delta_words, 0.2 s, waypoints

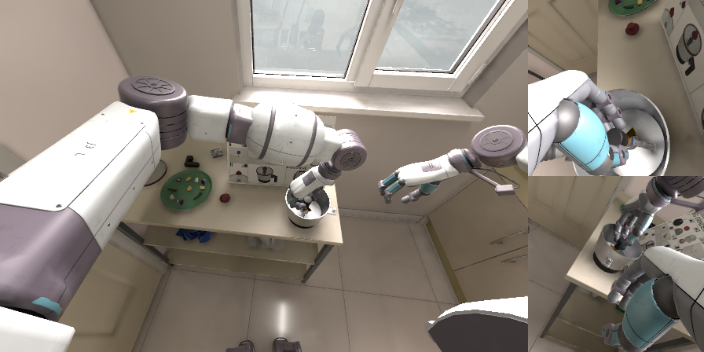R 429 537 345, 0 100 1, -98 0 20, 33, tips 22 31 153, 34 84 154, 9 85 154. L 153 596 373, 26 97 6, 93 -26 26, 23, tips 21 -36 153, 34 -78 154, 9 -79 154. Base. Camera 1522, 0 78 63, 100 0 0

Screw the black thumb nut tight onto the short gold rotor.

R right 0 open 1t500500500i500500500m500500500 L left 1 down 1 tipaway 1 cw 4 tipleft 1 close 15t500484496i499505498m500508497 B500500500
